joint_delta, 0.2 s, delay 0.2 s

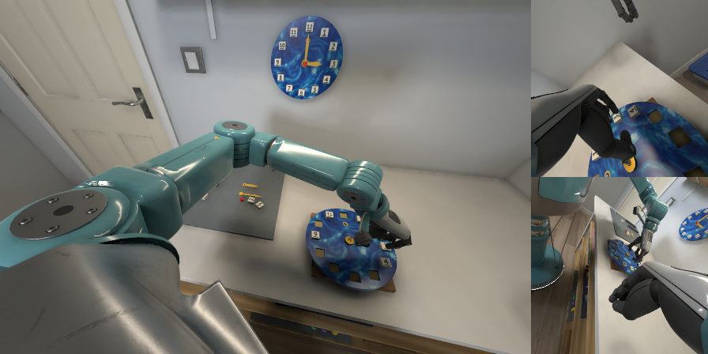R joints 87 58 -71 91 115 -78 -60, 502 -261 143, 0 0 -100, 0 100 0, 0, tips 11 43 121, 22 48 125, 3 51 126. L joints 90 33 -89 107 61 -56 33, 509 33 77, -1 1 -100, -67 74 1, 24, tips 17 -20 107, 17 -74 108, 7 -43 71. Torso joints 240. Base. Head 47 41. Camera 154 61 502, 52 55 -66, 73 -68 0

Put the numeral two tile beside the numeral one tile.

R501500500500500499501500t499500500i500499500m500499500 L492698501694380405749500t500500500i500500500m500500503 B500500500
